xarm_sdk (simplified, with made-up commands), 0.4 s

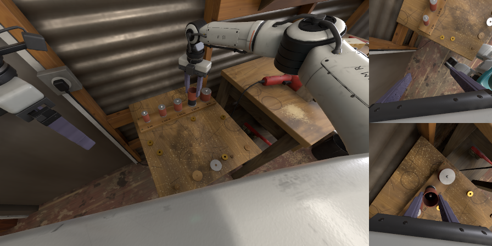R 608 -157 856, 0 0 -100, -68 -73 0, 48. L 369 250 990, 0 0 -100, -64 -77 0, 128. Base. Head -12 55. Camera 140 -15 1276, 56 -12 -82, -21 -98 0
right.set_servo_cartesian([607.9, -156.7, 855.6, 180.0, 0.0, -43.0])
right.set_gripper_position(320)
left.set_servo_cartesian([369.3, 250.3, 989.6, -179.9, 0.1, -40.1])
left.set_gripper_position(850)
base.move(0.0, 0.0, 0.0)
head.move(-12.0, 54.9)

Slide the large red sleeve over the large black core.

right.set_servo_cartesian([607.7, -156.3, 817.3, 180.0, 0.0, -60.1])
right.set_gripper_position(306)
left.set_servo_cartesian([369.9, 250.2, 989.2, -179.9, 0.1, -40.1])
head.move(-12.1, 54.9)
